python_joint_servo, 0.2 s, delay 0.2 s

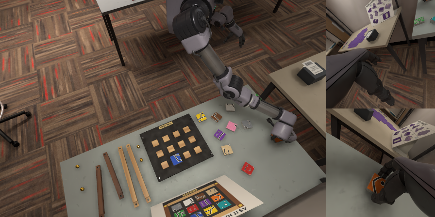R joints 37 3 40 32 -51 -53, 628 -238 18, 0 0 -100, 80 60 0, 53, tips 15 12 125, 23 80 125, 5 81 125, -11 40 66, -27 38 59. L joints -50 21 135 1 -47 21, 230 320 122, 0 0 -100, -100 0 0, 96, tips 15 12 123, 26 -105 124, 5 -106 125, -16 -106 122, -40 -102 103. Torso joints 577. Base. Camera 189 -806 1031, -22 44 -87, 93 37 -5
right.servo_j([0.640, 0.060, 0.703, 0.565, -0.891, -0.930])
right.gripper.move(0.053)
right.move_thumb(0.015, 0.012, 0.125)
right.move_index(0.023, 0.080, 0.125)
right.move_middle(0.005, 0.081, 0.125)
right.move_ring(-0.011, 0.040, 0.066)
right.move_little(-0.027, 0.038, 0.059)
left.servo_j([-0.878, 0.370, 2.355, 0.020, -0.824, 0.359])
left.gripper.move(0.096)
left.move_thumb(0.015, 0.012, 0.123)
left.move_index(0.026, -0.105, 0.124)
left.move_middle(0.005, -0.106, 0.125)
left.move_ring(-0.016, -0.106, 0.122)
left.move_little(-0.040, -0.102, 0.103)
torso.move(0.577)
base.move(0.000, 0.000, 0.000)

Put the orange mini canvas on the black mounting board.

right.servo_j([0.646, 0.059, 0.685, 0.568, -0.879, -0.938])
right.gripper.move(0.033)
right.move_thumb(0.016, 0.029, 0.122)
right.move_index(0.023, 0.072, 0.124)
right.move_middle(0.005, 0.073, 0.123)
right.move_ring(-0.011, 0.040, 0.063)
right.move_little(-0.027, 0.038, 0.056)
left.servo_j([-0.878, 0.372, 2.355, 0.020, -0.825, 0.360])
